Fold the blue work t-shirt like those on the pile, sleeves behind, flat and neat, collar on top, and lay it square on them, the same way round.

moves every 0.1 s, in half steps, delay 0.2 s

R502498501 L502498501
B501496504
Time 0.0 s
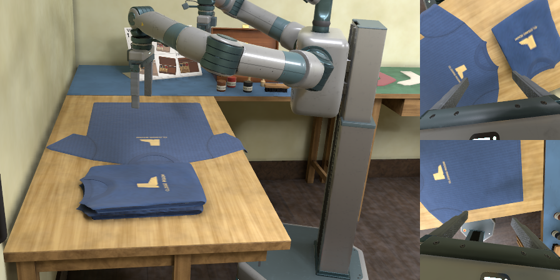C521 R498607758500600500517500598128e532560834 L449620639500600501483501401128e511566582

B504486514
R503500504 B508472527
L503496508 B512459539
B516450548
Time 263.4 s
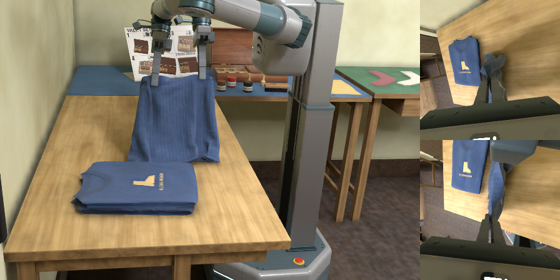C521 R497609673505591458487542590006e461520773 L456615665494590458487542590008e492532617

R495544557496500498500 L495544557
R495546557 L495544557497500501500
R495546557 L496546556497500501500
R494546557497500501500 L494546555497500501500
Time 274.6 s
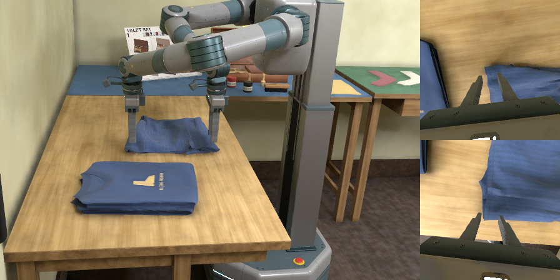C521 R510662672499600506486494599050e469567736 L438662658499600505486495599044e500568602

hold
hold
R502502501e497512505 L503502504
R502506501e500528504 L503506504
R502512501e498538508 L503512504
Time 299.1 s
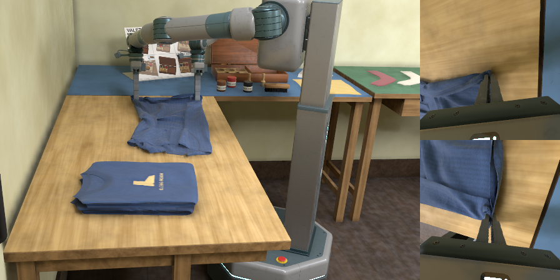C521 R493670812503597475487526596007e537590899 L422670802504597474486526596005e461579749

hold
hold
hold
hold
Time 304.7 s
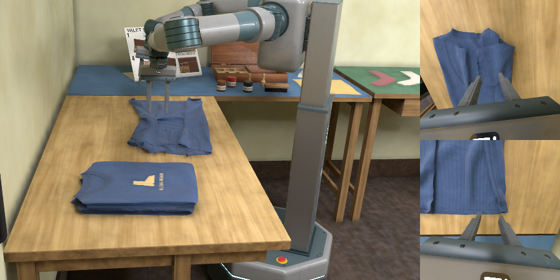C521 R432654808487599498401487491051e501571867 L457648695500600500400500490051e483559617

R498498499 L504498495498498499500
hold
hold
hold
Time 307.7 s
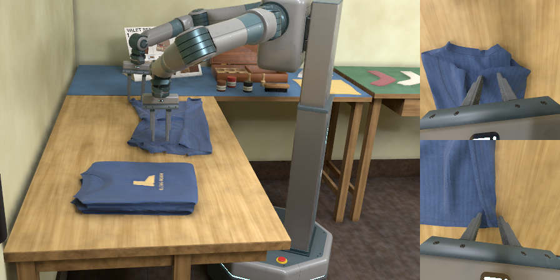C521 R421670798494600499401494486048e493581848 L461671679500600500401500486042e492566610

hold
hold
L502500501
hold
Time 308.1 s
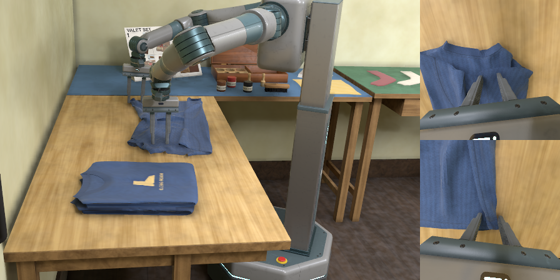C521 R421672798494600499401493486048e493582847 L461673680500600500401500486042e491566611

hold
R504498502500500500493 L502500501500500500495
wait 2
L502500501500500500497
hold
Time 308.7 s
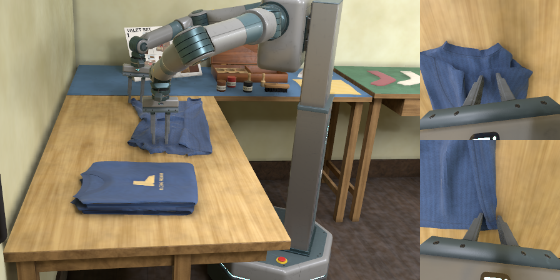C521 R421672798494600499401494486041e493582847 L461673680500600500401500486037e491566611

hold
R504498502499500502493 L504500502500500500496
hold
hold
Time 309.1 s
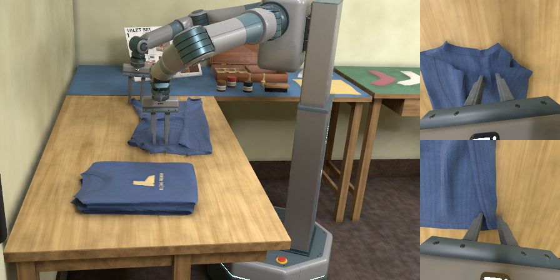C521 R422672798494600499401494486041e493582847 L461673680501600500401500486030e491566611

R504498500500500500500
hold
hold
hold
hold
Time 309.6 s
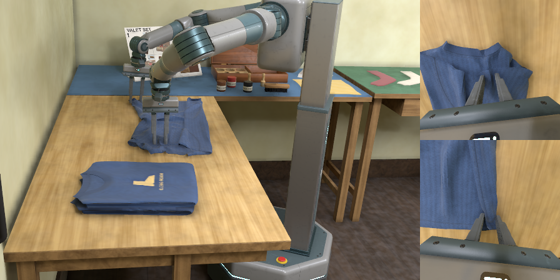C521 R422672798493600499401493486034e493582847 L461673680501600500401500486030e491566611

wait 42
R502498501500500500492 L502500501500500500494
R504498502
hold
hold
R504498502500500500493 L502500501500500500494
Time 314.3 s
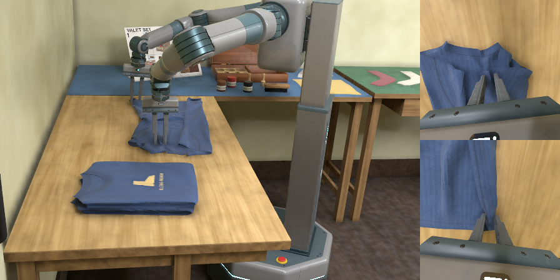C521 R422672798493600499401493486026e493582847 L461673680501600500401501486024e491566611

hold
hold
hold
R504498502500500500493 L503500499499500502493
hold
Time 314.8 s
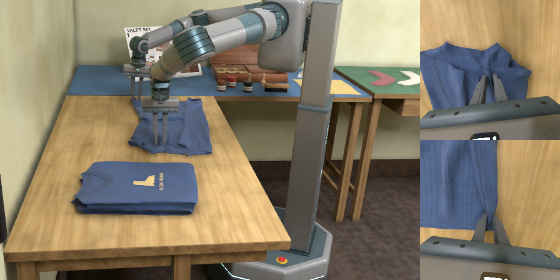C521 R422672798493600499401493486019e493582847 L461673680501600500401501486019e491566611

hold
R504498500 L502500501500500500500
hold
hold
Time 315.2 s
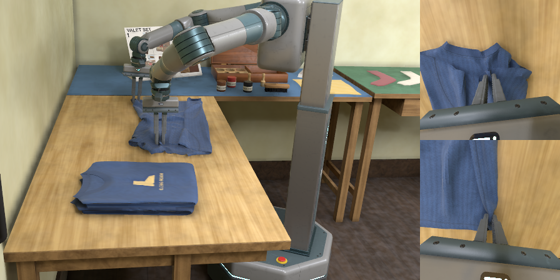C521 R422672798494600499401493486012e493582848 L461673680500600500401500486013e491566611

hold
hold
R502498501500500500494 L504500500500500500494
R502498501500500500494 L504500500500500500494
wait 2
L502500501
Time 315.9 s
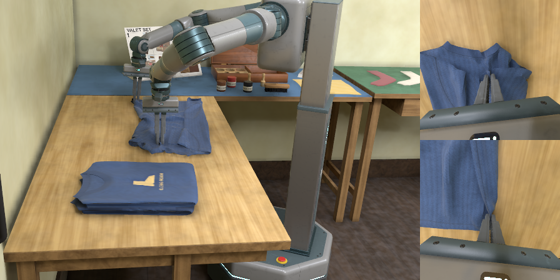C521 R422672798494600499401494486004e493582848 L461673680500600500401500486006e491566611

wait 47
R502496501 L502494501
R501492503 L502490501
R501486503 L500480500
R500482504 L498472499500500500490
R500478504 L496462500
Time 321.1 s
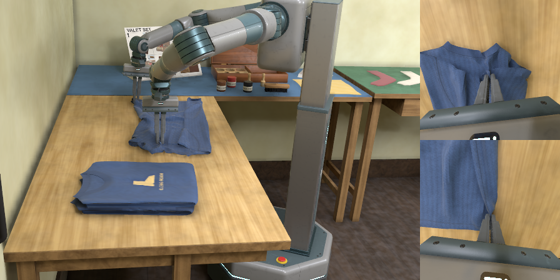C521 R422672798494600499401494486004e493582848 L461673680500600500401500486006e491566611

R500474504 L496458500
R500476504 L496458500
R500478504 L498462499
R501482503 L498468499
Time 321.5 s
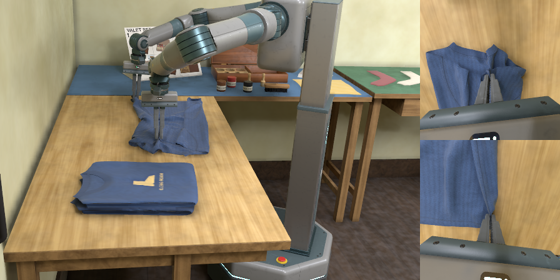C521 R422669799494600499401493486004e493581848 L460667680501600500401501486005e493565610

R499484502 L500476500
L500484500
hold
hold
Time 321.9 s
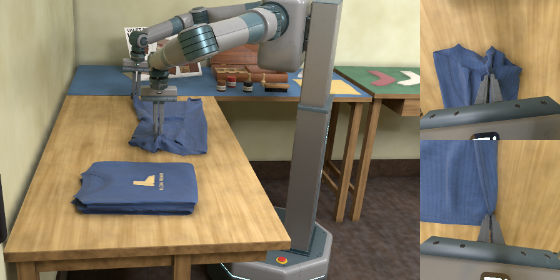C521 R421666799494600499401494486004e493579849 L459663679501600500401501486005e494563609

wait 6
L502498501
L504502502
L504508502
L505516503
L508524502
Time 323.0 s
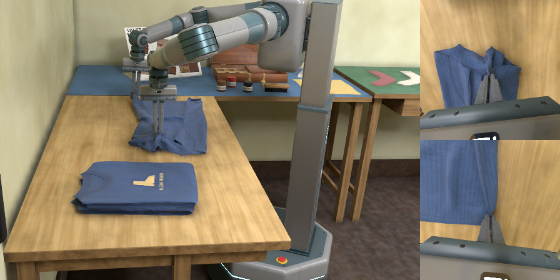C521 R421666799494600499401494486004e493579849 L459662679501600500401501486005e494563609

L510532502
L513536501
L513536501
L513532501
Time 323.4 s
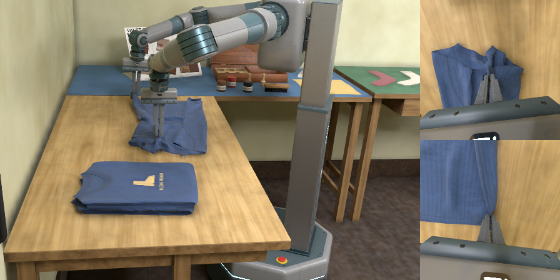C521 R421666799494600499401494486004e493579849 L460666679501600500401501486005e493564610

L510526502
L507520503
hold
hold
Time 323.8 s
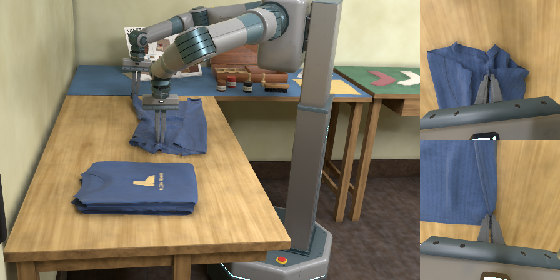C521 R421666799494600499401494486004e493579849 L461672680501600500401500486005e492566610

hold
hold
hold
L511500501500500500540
L517498501500500500540
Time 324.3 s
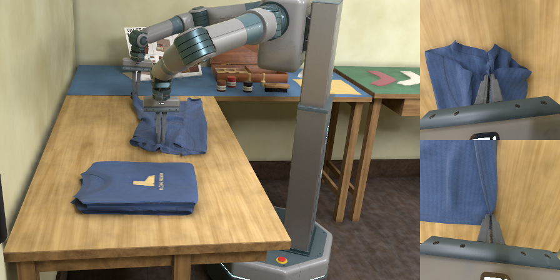C521 R421666799494600499401494486004e493579849 L462673680500600500401500486005e492567611

L515492500500500500540
L508482502500500500530
L502476501
L497474501
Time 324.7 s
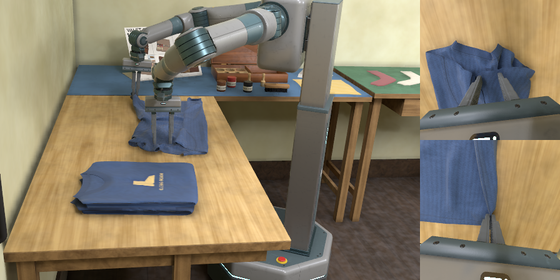C521 R421666799494600499401494486004e493579849 L463673680501600500401501487061e492567610

L496472500
L494472499
L494472499
L494474499499500502503
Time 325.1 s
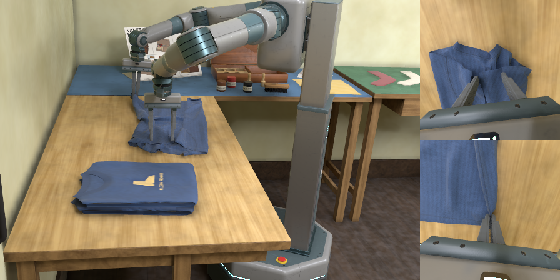C521 R421666799494600499401494486004e493579849 L463669680501600500401501486067e494566609

L491474500
L491476500
L494482499
hold
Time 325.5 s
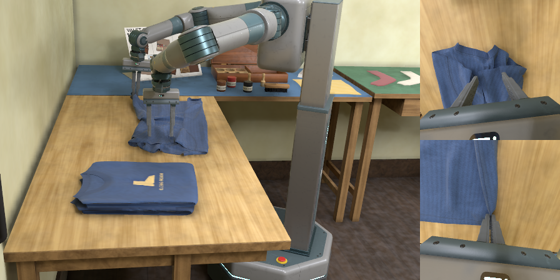C521 R421666799494600499401494486004e493579849 L461665680500600500401500486070e495565609

L502494501
hold
hold
hold
L497500501
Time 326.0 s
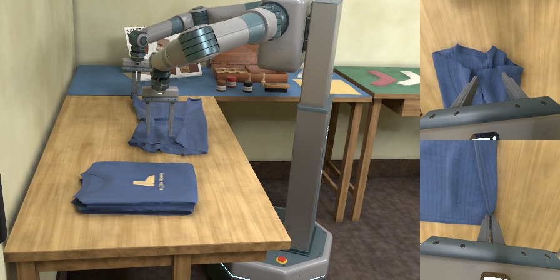C521 R421666799494600499401494486004e493579849 L460663679500600500401500486070e495564608

L493502501
L488506501
L484508501e482494511
L478510499e480496515
L474512499
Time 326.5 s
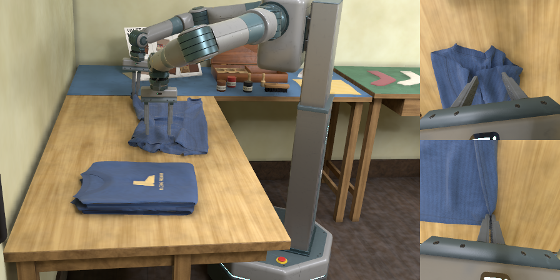C521 R421666799494600499401494486004e493579849 L459664679500600500401500486070e494564609

L472514498
L470514499
L470514499500500500500
L470514499
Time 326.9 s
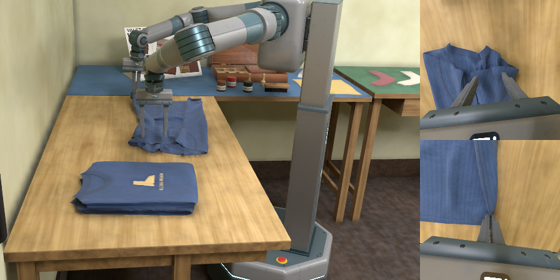C521 R421666799494600499401494486004e493579849 L454666679500600500401500486070e492564611

L471514500
L476512500
L480508500
L487506500
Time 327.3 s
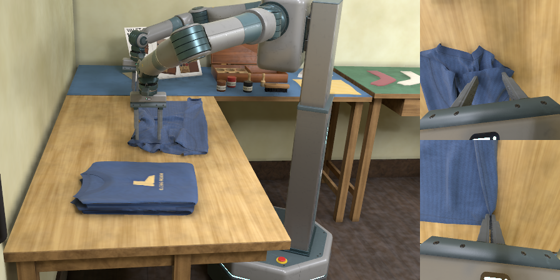C521 R421666799494600499401494486004e493579849 L449669679500600500401500486070e489564613

hold
L497500501500500500497
hold
hold
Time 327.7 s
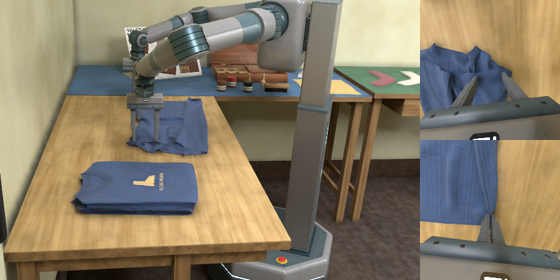C521 R421666799494600499401494486004e493579849 L447670679500600500401500486070e487565614

hold
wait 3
L506498501500500500490
L510498502500500500490
L514498502500500500490
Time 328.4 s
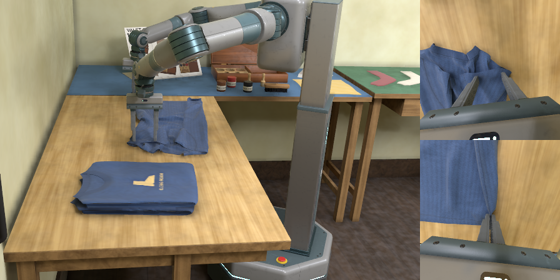C521 R421666799494600499401494486004e493579849 L447670679500600500401500486067e487565614

L516498503499500502490
L516500503499500502490
L514500502500500500465
hold
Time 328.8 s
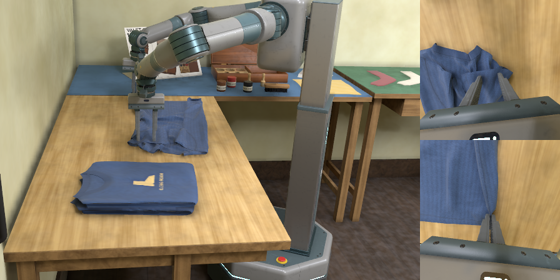C521 R421666799494600499401494486004e493579849 L448671679500600500401500486043e488565614

hold
hold
hold
L504498502500500500494
L504498502500500500494
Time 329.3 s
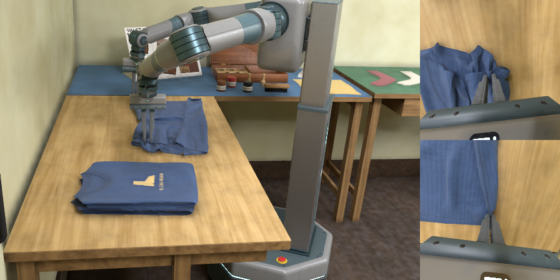C521 R421666799494600499401494486004e493579849 L449671679500600500401500486012e488565613

hold
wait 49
L502492501
L500488500
L500480500
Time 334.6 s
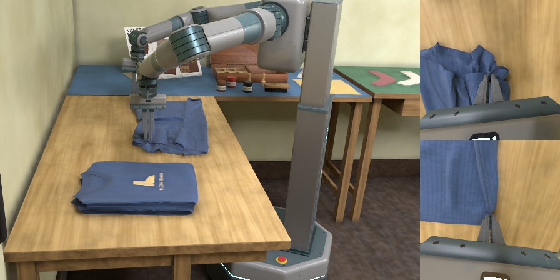C521 R421666799494600499401494486004e493579849 L450671679501600500401501486007e488565613

L498474499
L497466501
L496460500
L495458502
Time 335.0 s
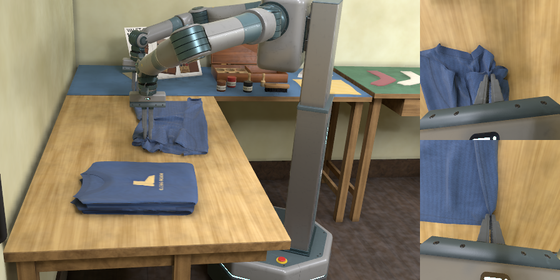C521 R421666799494600499401494486004e493579849 L449668679501600500401501486007e489565613

L496456500
L496460500
L496464498
L498472499
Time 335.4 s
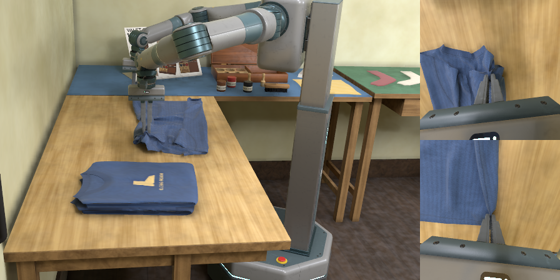C521 R421666799494600499401494486004e493579849 L448662679500600500401500486007e490563612

L498478499
L499484502
hold
hold
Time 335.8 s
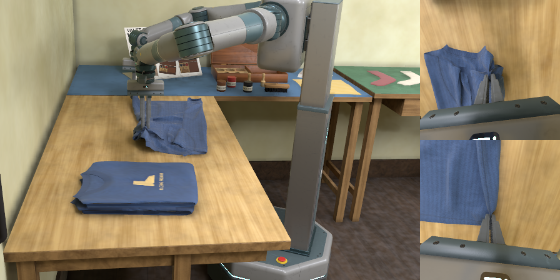C521 R421666799494600499401494486004e493579849 L447658679500600500401501486007e491562611

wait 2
L498498499
L493500497
L485502493
L477504492
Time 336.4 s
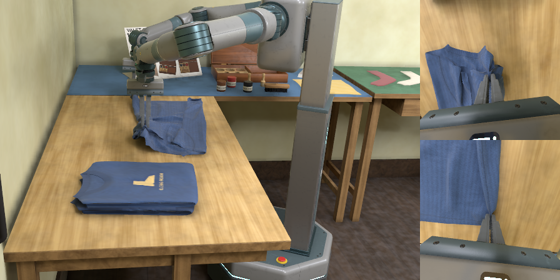C521 R421666799494600499401494486004e493579849 L447657679501600500401501486007e491562611

L472506489
L466508488
L464512488499500502500e480498515
L465516486
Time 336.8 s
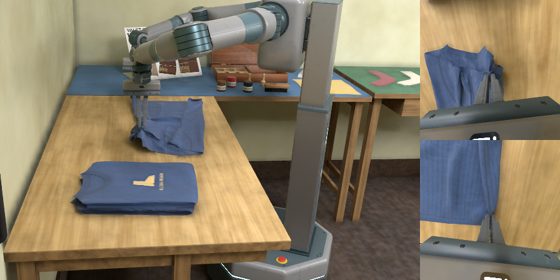C521 R421666799494600499401494486004e493579849 L444658677501600500401501486007e490562612

L465518486
L467520487
L468524487
L471526486
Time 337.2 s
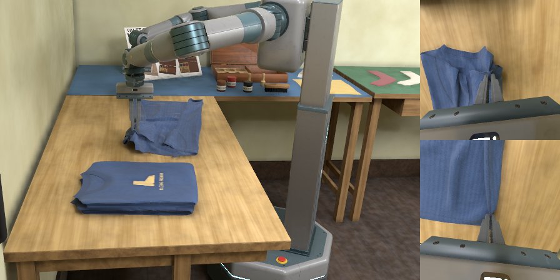C521 R421666799494600499401494486004e493579849 L438661675500600500401500486007e488562614

L472530489
L474532490
L478530490
L484526492
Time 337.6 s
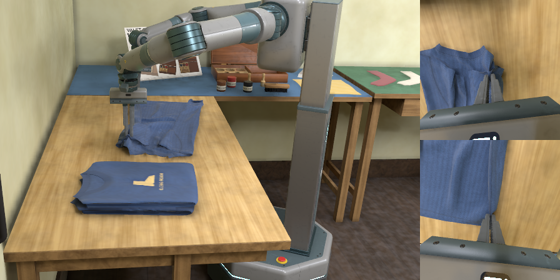C521 R421666799494600499401494486004e493579849 L432665673500600500401500486007e485563616

L489522495
L493516497
hold
hold
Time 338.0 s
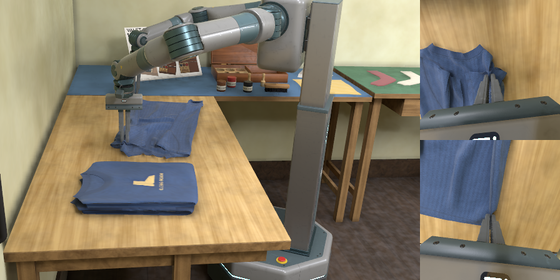C521 R421666799494600499401494486004e493579849 L429670671500600500401500486007e483565617

hold
hold
L492504498500500500522
L484508497500500500540
L475504497500500500534
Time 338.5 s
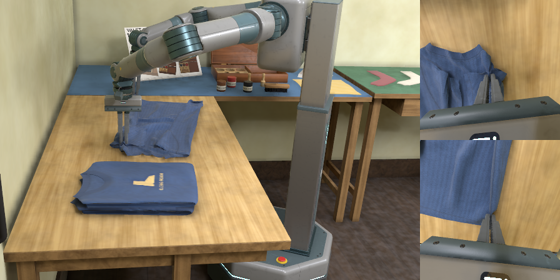C521 R421666799494600499401494486004e493579849 L428671671500600500401500486007e483565618

L475496497500500500508
L480484500
L490476502499500502497
L498468504
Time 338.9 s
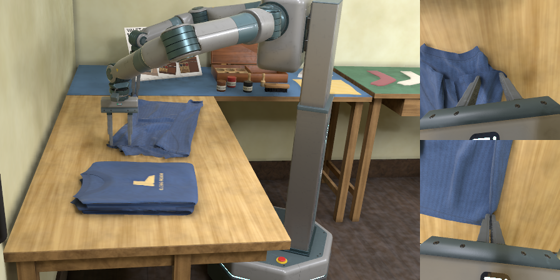C521 R421666799494600499401494486004e493579849 L425672670500600500401500486055e481566619

L504466506e497484501
L507466508
L510468511
L513468510
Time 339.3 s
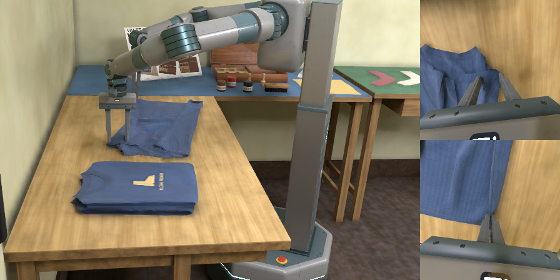C521 R421666799494600499401494486004e493579849 L423668671500600500401500486052e481564619

L515470511
L515470511
L516470512
L519472511
